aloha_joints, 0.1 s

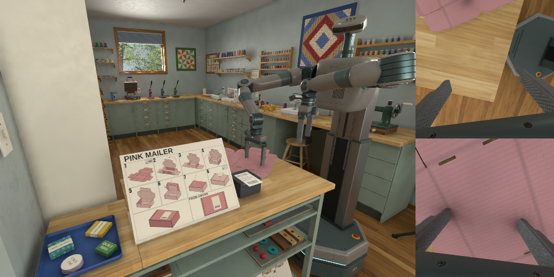R joints 80 29 -114 99 -104 63 69, 560 -144 15, 0 0 -100, 10 -99 0, 127. L joints 96 31 -104 129 -93 78 31, 447 101 215, 0 0 -100, -91 -41 0, 128. Torso joints 818. Base. Camera 1344 823 544, -41 -86 -30, -90 44 -1
[1.676, 0.536, -1.817, 2.244, -1.626, 1.367, 0.549, 1.00, 1.402, 0.510, -1.996, 1.731, -1.822, 1.103, 1.210, 0.99, 0.818, 0.000, 0.000, 0.000]

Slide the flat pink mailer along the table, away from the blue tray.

[1.673, 0.533, -1.818, 2.237, -1.628, 1.365, 0.529, 1.00, 1.404, 0.510, -1.996, 1.729, -1.820, 1.102, 1.202, 1.00, 0.817, 0.000, 0.000, 0.000]
